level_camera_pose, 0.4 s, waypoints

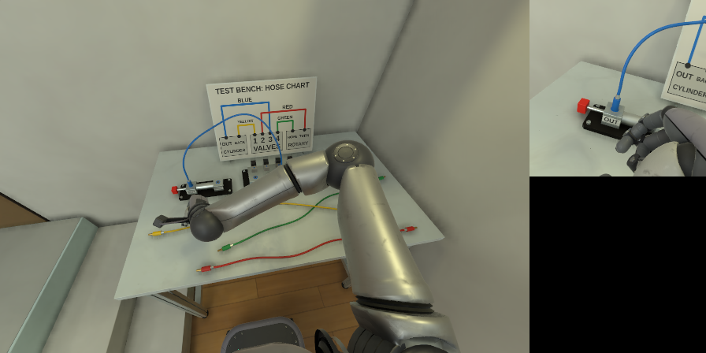R -232 485 287, -59 80 3, 1 -3 100, 15, tips 14 20 90, 14 59 92, 5 36 62, -9 34 55. Base. Camera 582, 0 74 67, 100 0 0
R442621322441580503501497600015t500500500i500500500m500500500r500500500 B500500500

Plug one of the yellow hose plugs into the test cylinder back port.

R422637318444582489482501598015
